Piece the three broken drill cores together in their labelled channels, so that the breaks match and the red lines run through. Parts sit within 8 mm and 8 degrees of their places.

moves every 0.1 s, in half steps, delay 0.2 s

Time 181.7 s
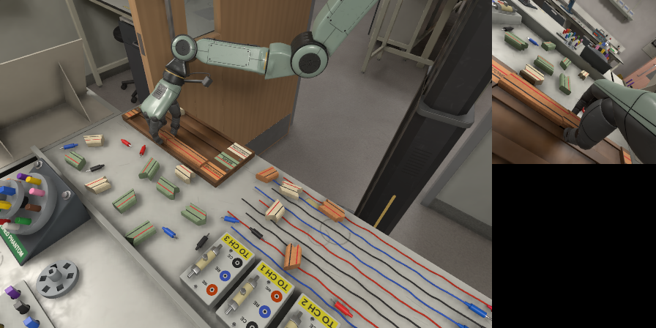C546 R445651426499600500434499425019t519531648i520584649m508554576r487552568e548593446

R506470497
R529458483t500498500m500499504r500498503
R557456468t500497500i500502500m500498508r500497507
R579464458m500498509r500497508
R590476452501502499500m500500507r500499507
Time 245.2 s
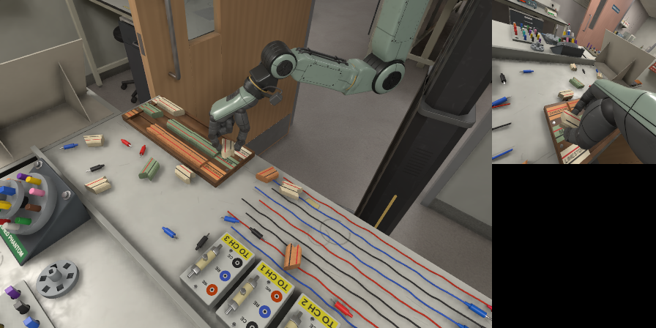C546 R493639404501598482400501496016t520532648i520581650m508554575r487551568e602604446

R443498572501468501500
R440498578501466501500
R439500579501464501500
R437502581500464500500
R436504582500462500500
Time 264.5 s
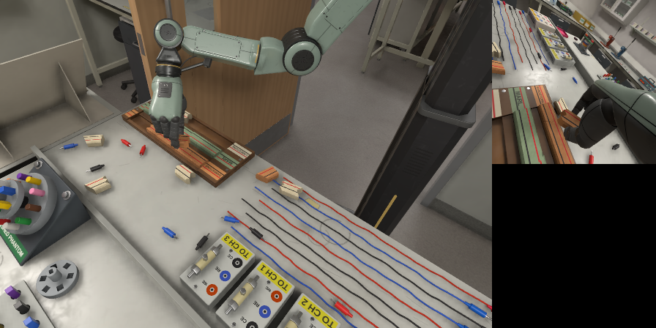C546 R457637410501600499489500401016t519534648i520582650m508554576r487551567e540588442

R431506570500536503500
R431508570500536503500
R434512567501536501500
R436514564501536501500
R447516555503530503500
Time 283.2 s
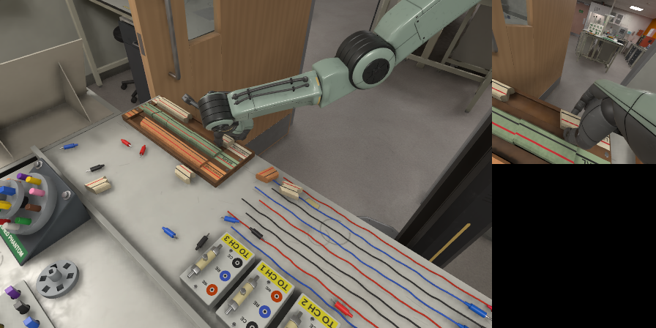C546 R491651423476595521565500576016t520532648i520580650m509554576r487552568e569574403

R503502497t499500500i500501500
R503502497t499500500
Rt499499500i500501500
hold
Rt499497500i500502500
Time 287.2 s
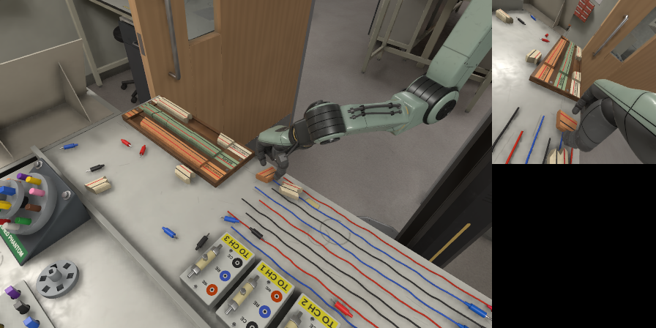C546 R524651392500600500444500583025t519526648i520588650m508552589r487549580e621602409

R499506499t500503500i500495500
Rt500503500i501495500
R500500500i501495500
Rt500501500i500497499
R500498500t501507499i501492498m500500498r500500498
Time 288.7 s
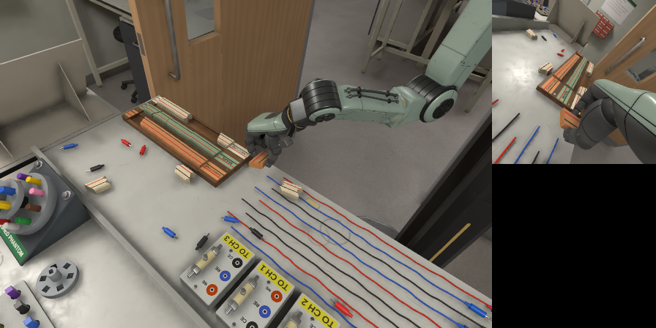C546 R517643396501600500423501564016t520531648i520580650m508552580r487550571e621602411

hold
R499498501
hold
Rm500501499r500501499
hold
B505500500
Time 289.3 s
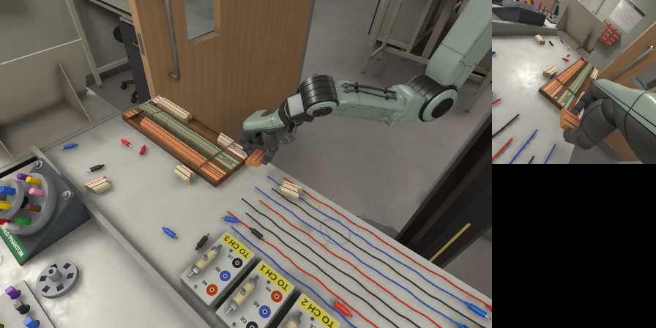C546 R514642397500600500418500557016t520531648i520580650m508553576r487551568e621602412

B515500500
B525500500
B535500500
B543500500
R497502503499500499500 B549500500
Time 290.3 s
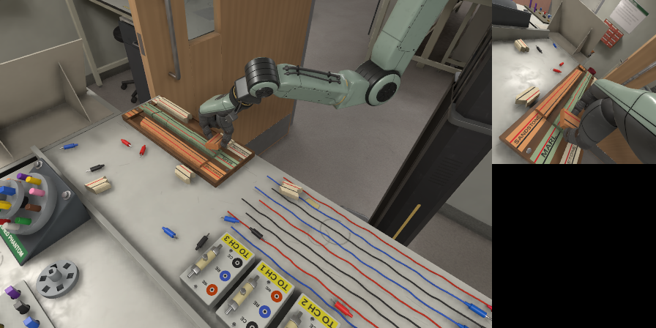C546 R483642414500600500418500557017t520531648i520580650m508554575r487552567e592602428

B551500499
B544500500
B536500500
B527500500
B518500500
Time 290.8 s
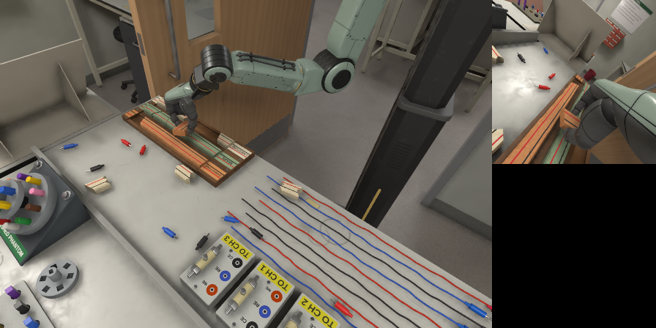C546 R458642428500600499418501557017t520531648i520580650m508554575r487552567e567602442

hold
hold
hold
hold
hold
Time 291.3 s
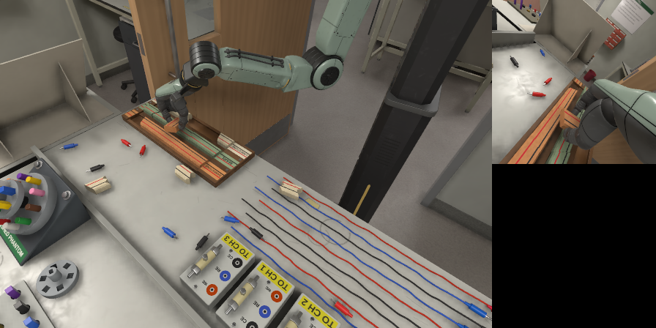C546 R453642431500600499418500558017t520531648i520580650m508554575r487552567e559602446

hold
R494500503500494500500
R490498505500488500500
R483498509500478500500
R475500515500468500500
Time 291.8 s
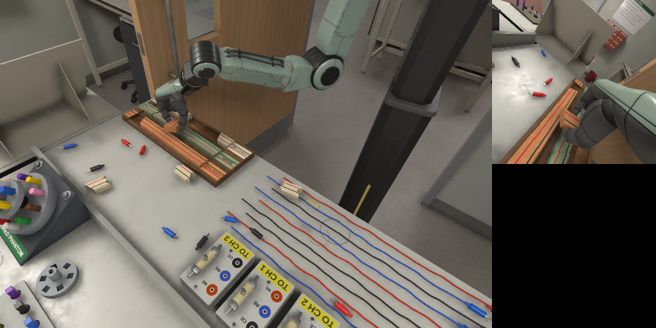C546 R452642432500600500416500555017t520531648i520580650m508554575r487552567e559602446

R468500520500464500500
R467500519499462501500
R468498517499462501500
R468498517500462503500
R467500519500462503500
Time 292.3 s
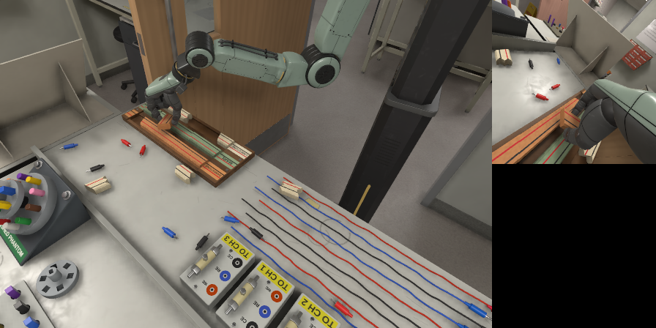C546 R444642436501600499403501526017t520531648i520580650m508554575r487552567e558602449

R467500519500462500500
R467500519500462500500
R467500519499462501500
R470500518499462501500
R470500518500462500500
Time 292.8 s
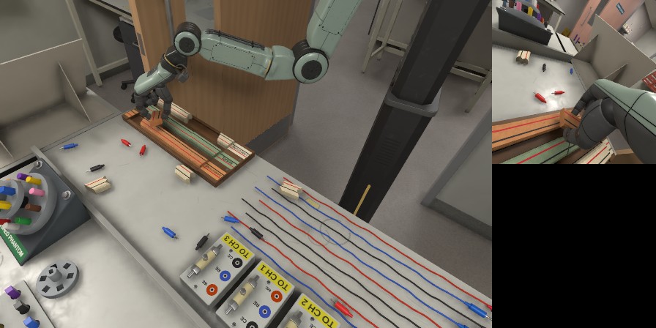C546 R435643441500600500401500489017t520531648i520580650m508554575r487552567e550600451

R467500519500462500500
R467500519500462500500
R467500519500462500500
R468502517499462501500
R468502517500462503500
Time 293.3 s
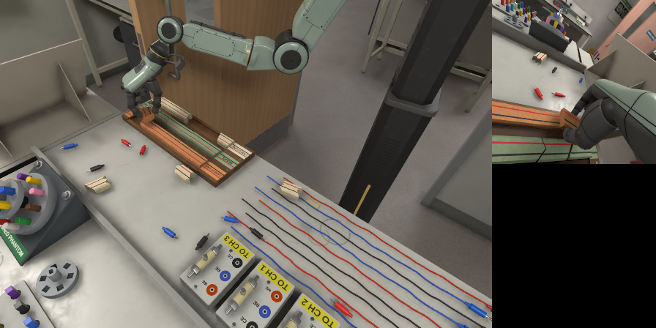C546 R426643446501600500411500454017t520531648i520580650m508554575r487552567e537596456

R471502517501464501500
R475502515500470500500
R481504512500476500500
R489504506500486500500
R496502502500494500500
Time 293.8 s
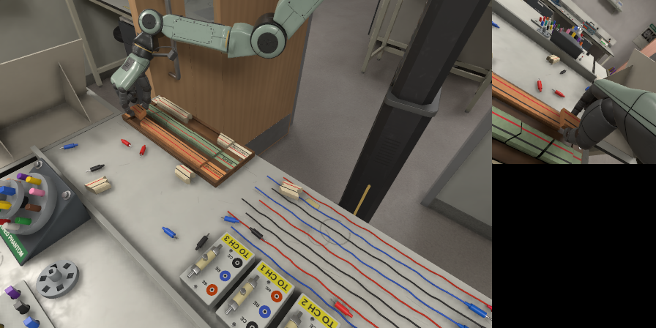C546 R418644450500600500431500428017t520531648i520580650m508554575r487552567e522587462

hold
hold
R500500500500502500500
R500504500
R497508497
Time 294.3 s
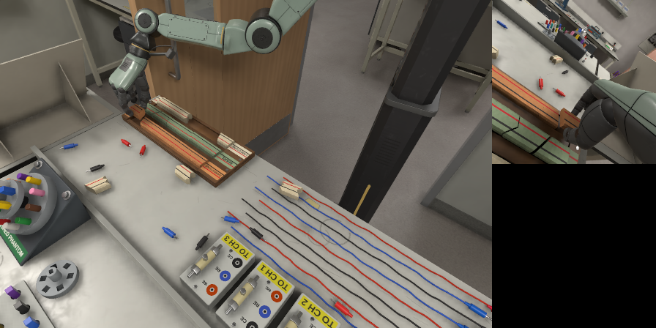C546 R417645451500600500434500425017t520531648i520580650m508554575r487552567e518584463

R496512496
R497516497
R500520500
R501518501
R501514501
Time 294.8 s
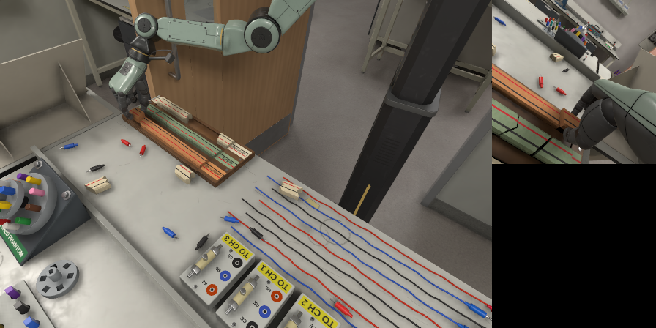C546 R417648450500600500434500425017t520531648i520580650m508554575r487552567e517584463

R500510500
hold
R500502500
hold
hold
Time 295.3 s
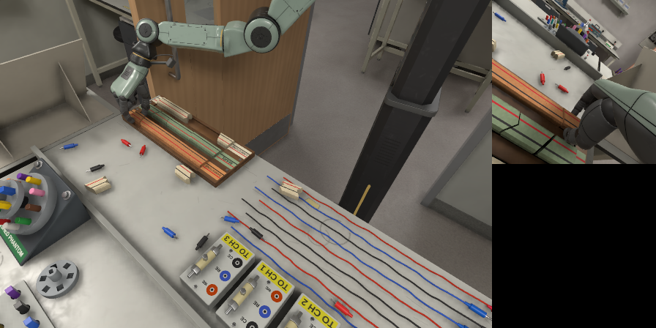C546 R417651450500600500434500425017t520531648i520580650m508554575r487552567e517584463

Rt501508498i501492498
Rt500499500i500499500
Ri500501500
hold
Rt500501500i500502500
Rt500499500
Rt500498500i499504500
R500500500t500497500
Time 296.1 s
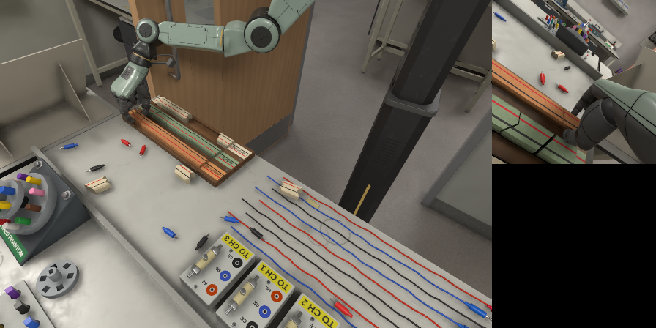C546 R417651450500600500434500425020t519528649i520581650m508554575r487552567e517584463

Rt500498500
hold
Ri500499500
hold
R500492500
R500476500t501500500
R500466492499508499500i500501500m500499504r500499504
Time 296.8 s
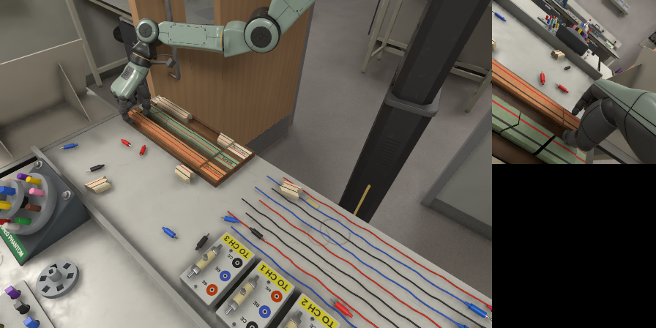C546 R417651450500600500434500425024t519526648i520584650m508554575r487552567e517584463

R499464475496522496500t500501500m500498508r500498506
R499470459494530495500t500499500i500503500m500498509r500499506
R496480453493534493500m500500508r500499507
R495488452491536492500m500500506r500499506
R496492453491536495500m500500503r500499505
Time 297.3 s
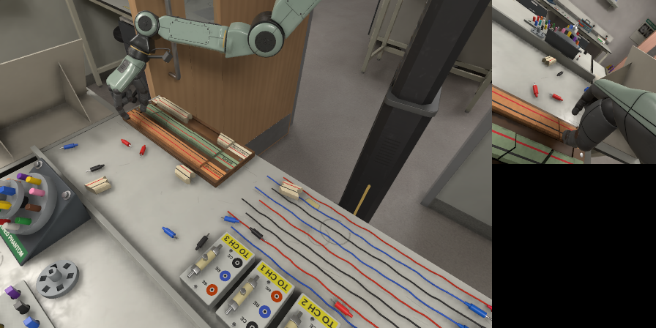C546 R416643445502600497424500435023t520526648i520586650m508552583r487550573e520586460

R498492455490536496500m500500502
R499494453490538496500
R498494452490538496500
R498496452490536496500
R499498453489536498500
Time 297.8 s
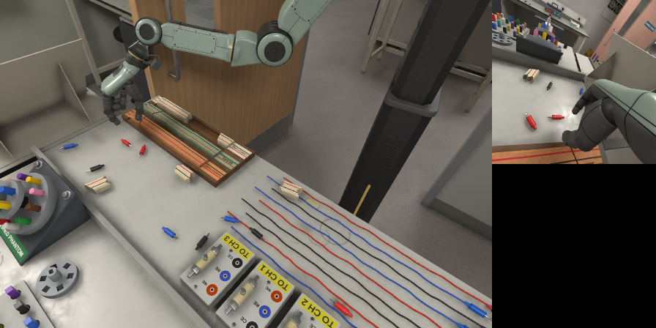C546 R416641432505599486406500465025t520525648i520587650m508552589r487549579e525590454

R499498453489536501500
R499500453489536501500
R499500453489536501500
R499500453489538501500
R501500452490538502500
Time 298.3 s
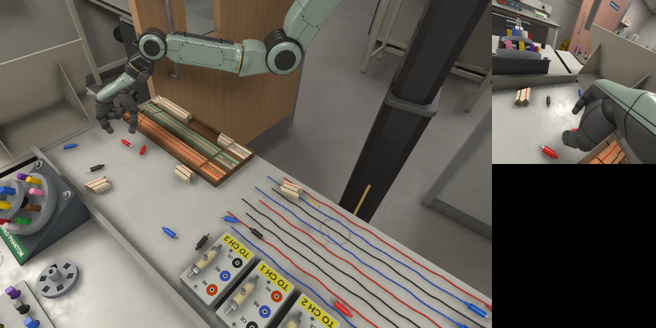C546 R415640418500597475400500500025t520525648i520587650m508552589r487549579e530592447

R501500452490536502500
R501502452489536503500
R501502452490536505500
R501504452490536505500
R501504452490538505500
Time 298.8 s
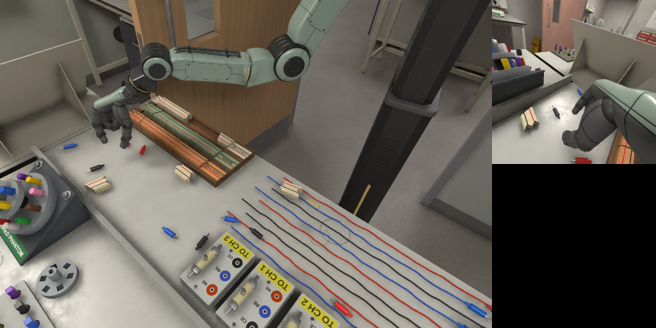C546 R414640405488594467406500535025t520525648i520587650m508552589r487549579e533593440

R501506452492538506500
R502508450492536506500
R502508450490536508500
R501510457493532507500
R500512465495526506500
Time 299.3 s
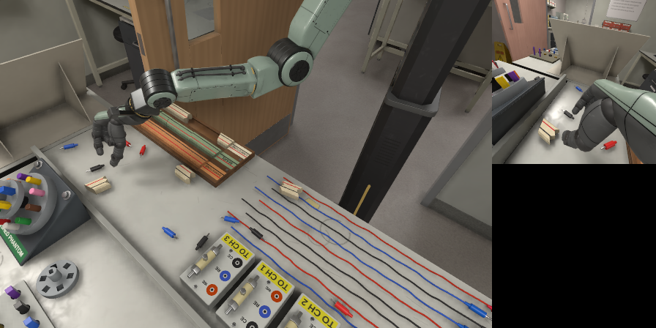C546 R414641391471590467424500565025t520525648i520587650m508552589r487549579e533591431

R500510476496518504500
R501508487499510501500
R500508497
R500502500
hold
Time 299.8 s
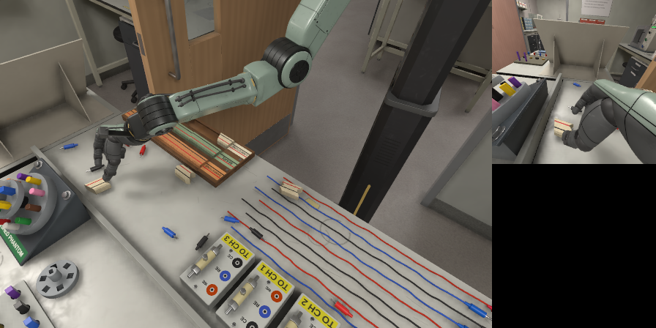C546 R413644383460587470440500580025t520525648i520587650m508552589r487549579e530587423

hold
hold
R493516493
R484534488
R481540485
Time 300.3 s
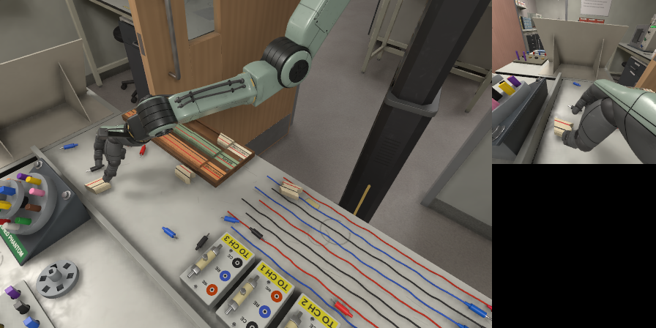C546 R413645383460587470440500580025t520525648i520587650m508552589r487549579e530587423

R482538487t500501500i500499500
R487526491t500504500i500495500
R494514495
Rt499504500i500495500
R501502501t499503500i500495500
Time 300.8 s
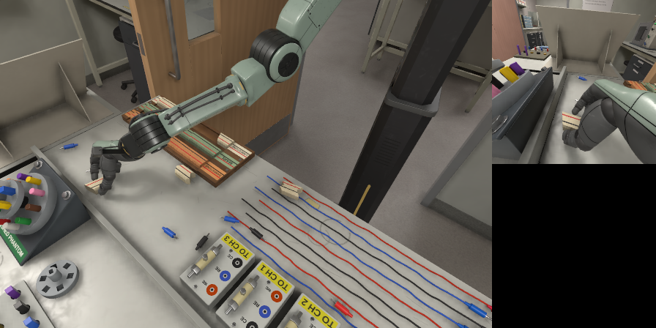C546 R408654379460587470440500580022t520528648i520585650m508552589r487549579e523581418

Rt500503500i501495500
Ri500497499
R500498500t501508498i501492498m500500498r500500498
R501484501t501515496i502486496m500500496r500500496
R504472504499496499500t501516496i502485496
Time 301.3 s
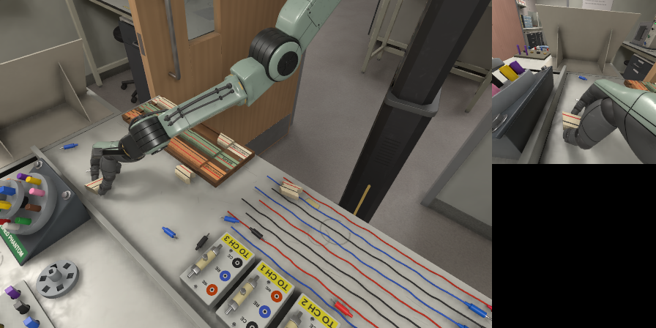C546 R408654379460587470440500580018t519530649i520581650m508552589r487549579e522580418

R513470512499490499500t501516496i502484496m500500496r500500497
R524470522499482501500m500500496r500500497
R529472524499478501500m500500496r500500497
R535476529500474500500m500500496r500500497
R541480535500470500500m500500496r500501497
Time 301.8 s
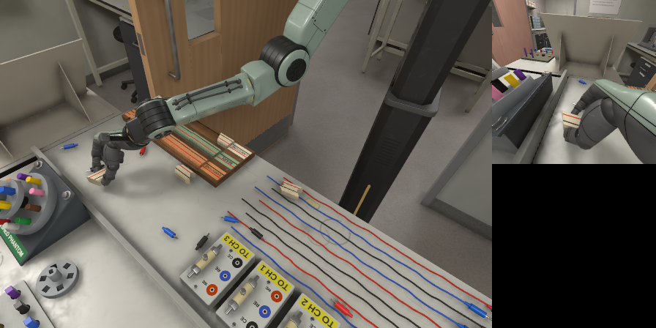C546 R412647382464587466432500573016t519531648i520580650m508552582r487549574e529587424

R547484540500466500500
R549486542499464501500m500501497r500501497
R549488542499462501500
R549490539500462500500
R549492539500462500500m500501499r499501498
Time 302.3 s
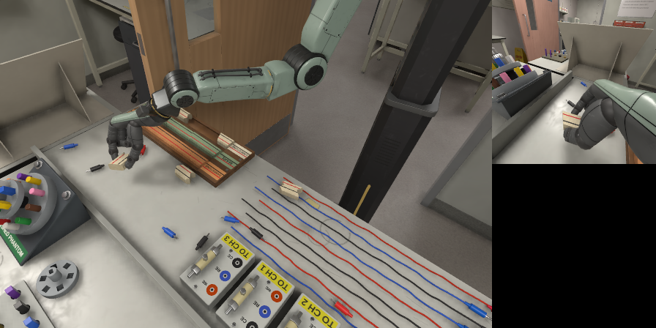C546 R425642392475587456413500549016t519532648i520580650m509553577r487550569e545598438

R549494539500464500500
R547496540500464500500
R547496540499462499500
R549496539499462499500
R547498537500462500500
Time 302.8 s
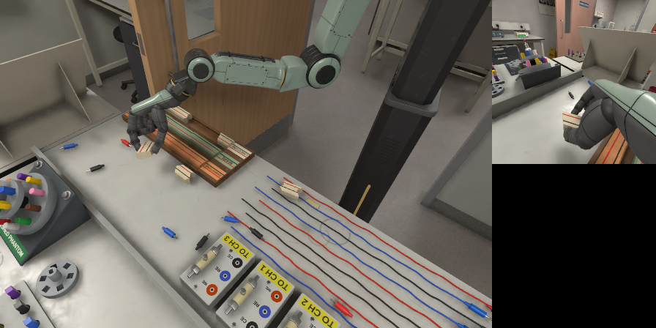C546 R439640402492587451401500516017t519532648i520580650m508554576r486551567e557602448

R547500537500462500500
R549500539501462499500
R549502539501464499500
R547502537500464497500
R547502537500462497500
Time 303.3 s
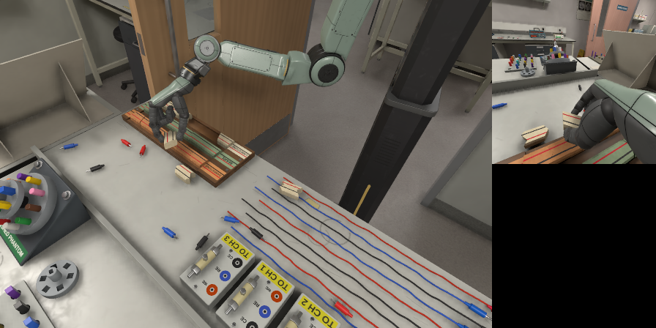C546 R454640413509587451402499481017t519532648i520580650m508554576r486551567e563603452

R547504537501462499500
R547506537501462499500
R550506537500462497500
R548508536500462497500
R547512535501464496500t502515497
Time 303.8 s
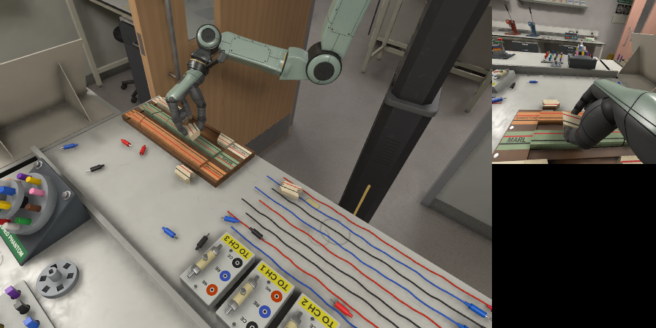C546 R468640423525587457414499448017t519532648i520580650m508554576r486551567e562603455

R541514532503468497500
R532516527501474499500
R521514516500484497500
R510512507500492497500
R503508503501496499500
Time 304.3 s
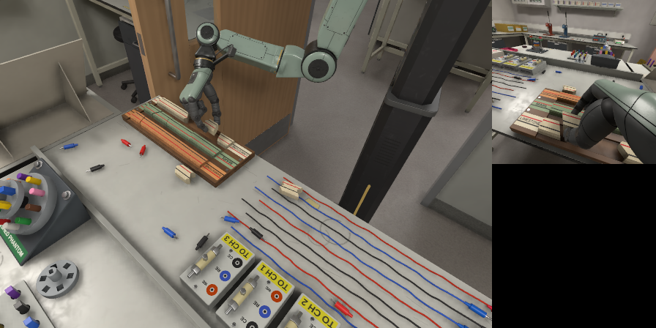C546 R480644432536587466433499426017t520531648i520580650m508554576r486551567e560602457

hold
R500500500501500499500
hold
hold
R500504500
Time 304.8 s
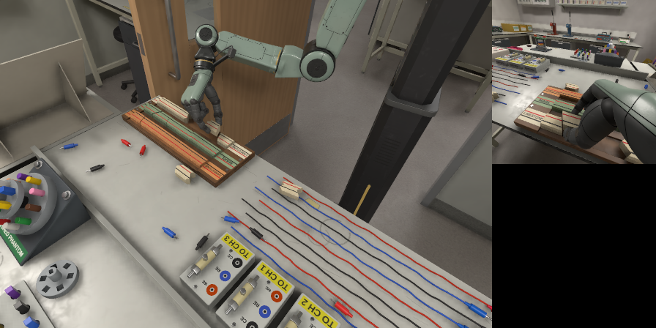C546 R480645432538586467434500424017t520531649i520580650m508554576r486551567e559602457

R501514501501502501500
R501522501501504501500
R500524500
R500520500
R501514499
R503508497
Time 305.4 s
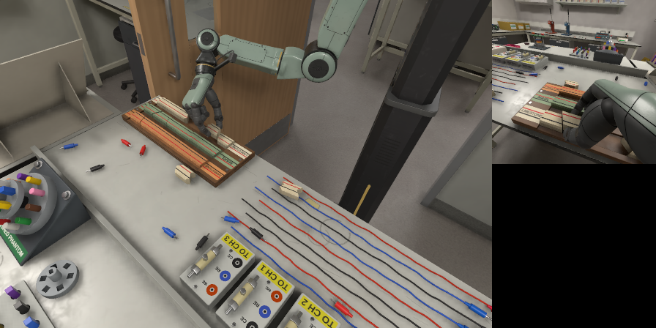C546 R481649432537587467433500426017t520531649i520580650m508554576r486551567e560602457

R504504496t502514497i502486497
R506502497t501506499i501494499
Rt500499500i500500499
R501502499i500500499
Rt500499500i500500499
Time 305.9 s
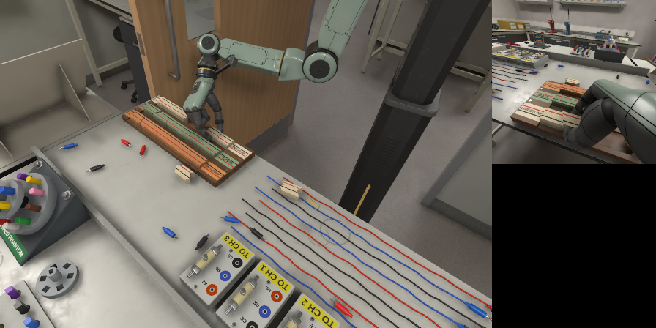C546 R481651432537587467433500426017t520531649i520581650m508554576r486551567e561602457

Rt500499500
Rt500497500i500501500
Rt500495500i500503500
R500496500t500495500
R500488500t499495500
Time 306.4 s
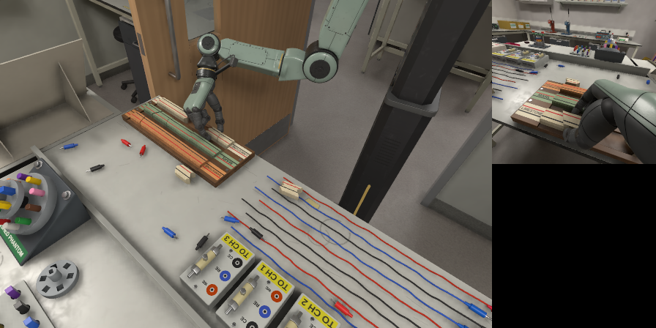C546 R481651432537587467433500426019t520530648i520583649m508554576r486551567e561602457

R500474500t500499500m500500501r500500501
R500460500t500499500i500501500m500499506r500498506
R500462500m500498509r501497508
R500474500m500498509r501497508
R500486500m499500507r500499506
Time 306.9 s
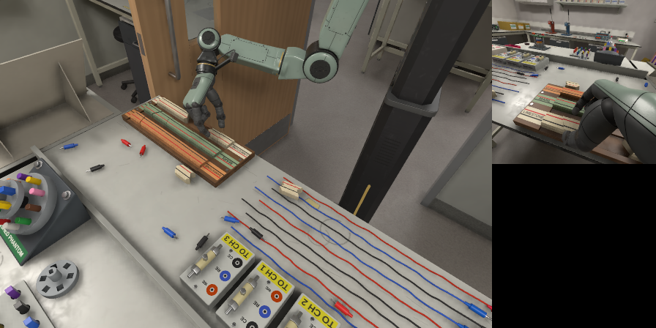C546 R481646432537587467433500426026t520525648i520586649m509554578r486550569e561603457

Rr500500504
Rm500500503r500501503
Rm500500502
hold
B496500500
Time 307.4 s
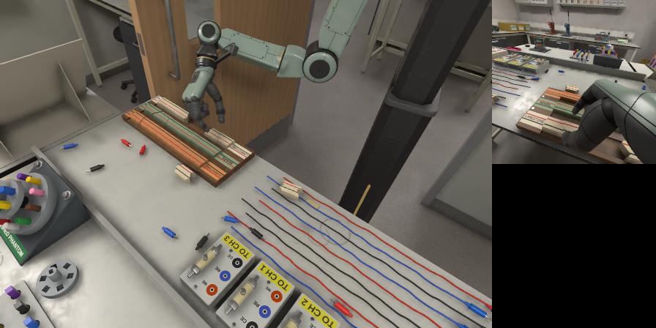C546 R481642432537587467433500426026t519525648i520587649m508552589r487548579e561602457

B486500500
B473500500
B462500500
R508496497501500501500 B454500500
R506498497 B449500500
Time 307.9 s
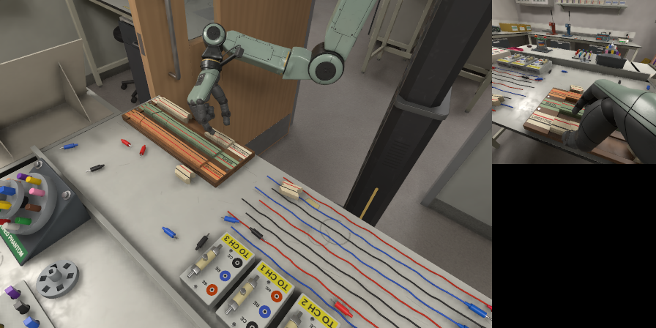C546 R488643428537587467433500426026t519525648i520587649m508552589r487549580e566602454

B446500499
B447500499
B450500500
B457500500
B466500500
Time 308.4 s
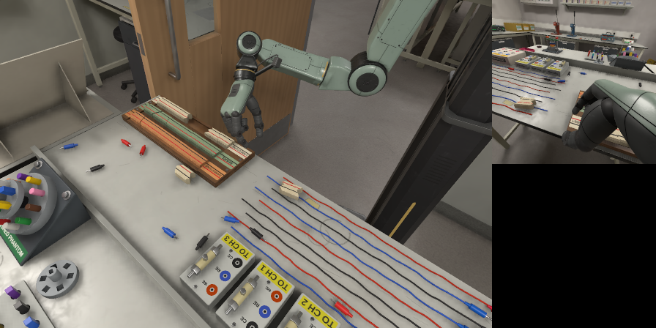C546 R513642414537587467433500426026t519525648i520587649m508552589r487549580e590602440

B478500500
B490500500
hold
hold
hold
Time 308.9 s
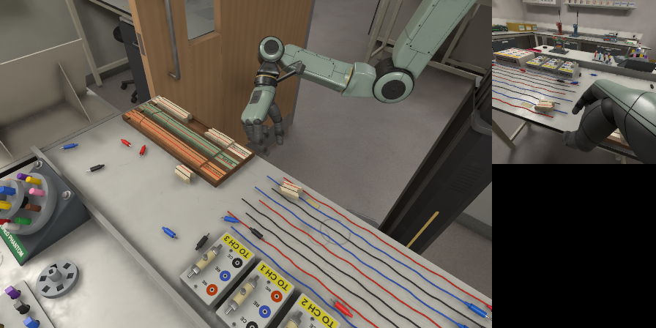C546 R525642407536587467433500426026t519525648i520587649m508552589r487549580e604602432

hold
hold
hold
hold
R502500489501496501500
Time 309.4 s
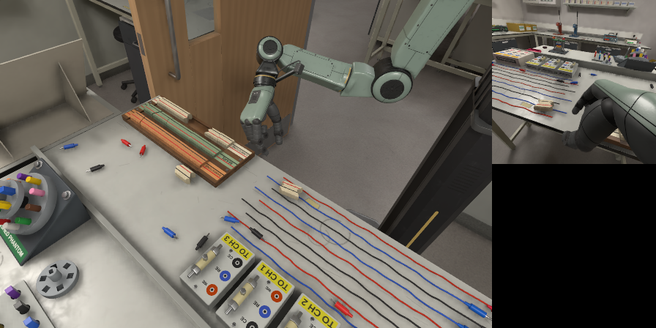C546 R525642408537587467433500426026t519525648i520587649m508552589r487549580e604602433

R507500471503492503500
R516500447505488507500
R522500428508482510500
R525502420508478512500
R522502420508480512500
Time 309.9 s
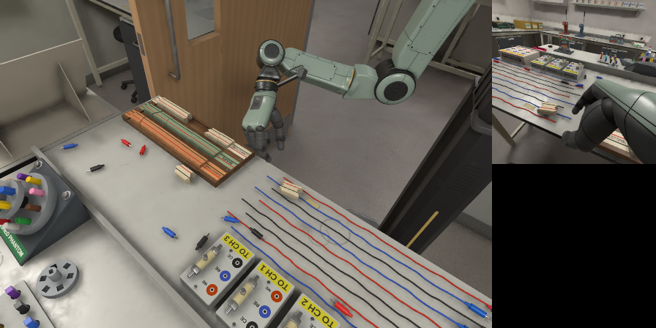C546 R527643399536589473439500421026t519525648i520587649m508552589r487549580e605603431

R518504433505484510500
R515506448502486507500
R510506471500492506500
R504504487
hold
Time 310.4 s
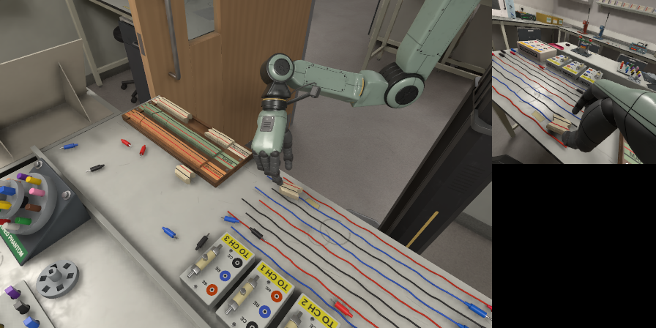C546 R532644382531594484453501412026t519525648i520587649m508552589r487549580e609603428

R500500500500500500500
hold
hold
R508516497
R515532492
R518538492
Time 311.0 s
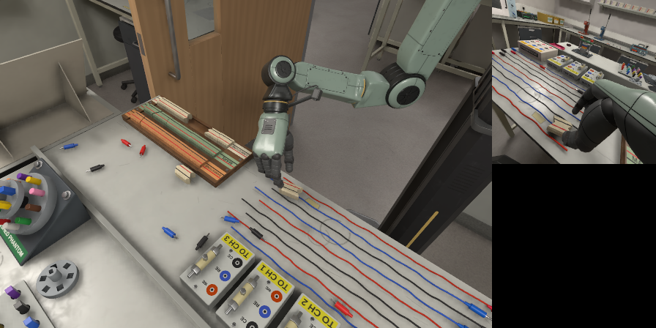C546 R532645381530594484453500412026t519525648i520587649m508552589r487549580e609603428

R518538492t500501500i499500500
R514528494t500504500i500497500
R508516497
Rt500504500
R501502499t500503500i500497500
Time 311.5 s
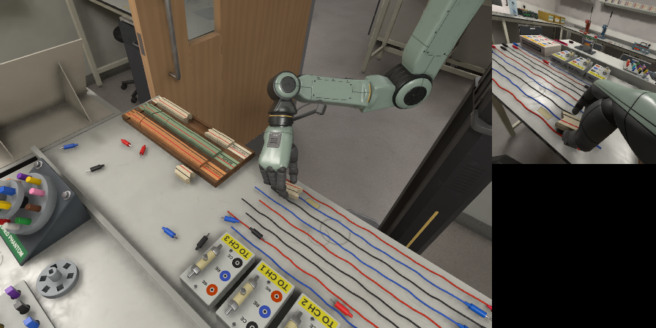C546 R536654379530594484453500412023t520527648i520586649m508552589r487549580e614604428

R500500500t500503500
Rt500503500i500497500
Rt500503500i500497500
Rt500502500i500498500
Rt500508498i501492498m500500497r500500497
Rt501514497i502486497m500500496r500500496
Rt501514496i502486496
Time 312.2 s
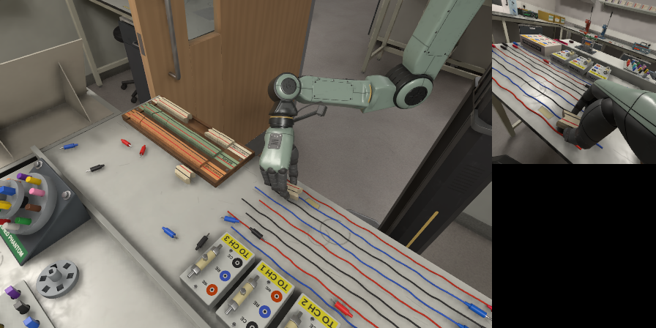C546 R537654379530594484453500412017t520531649i520583650m508552589r487549580e614604428

Rt501515496i502485496m500500496r500500497
Rm500500496r500500497
R500498500i502485497m500500496r500500497
R500488500499502501500m500500496r500501497
R499478501499506501500m500500496r500501497
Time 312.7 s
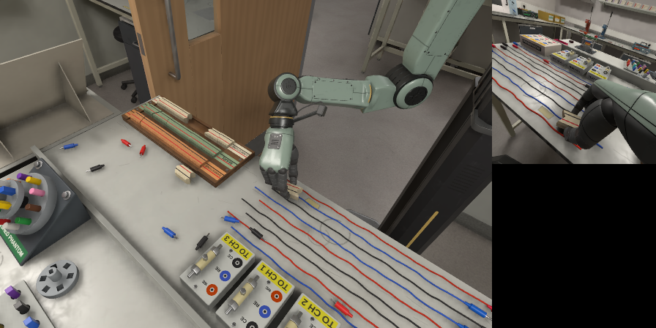C546 R537654379530594484453500412015t519532648i520581649m508552583r487549574e614604428

R496474507499518501500
R491472513497530503500m500501497r500501497
R484474521497534506500
R477478525499536507500
R472480531499538507500t502515496m500501499r500501499
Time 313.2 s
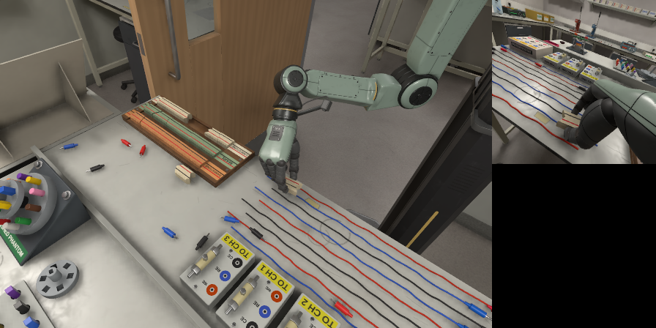C546 R535649380526594479442498419015t519533648i520581650m508553578r487550570e619604428

R468482533499538504500
R465486536500536506500
R464486537500536506500
R464490540500536506500
R462490539502538507500
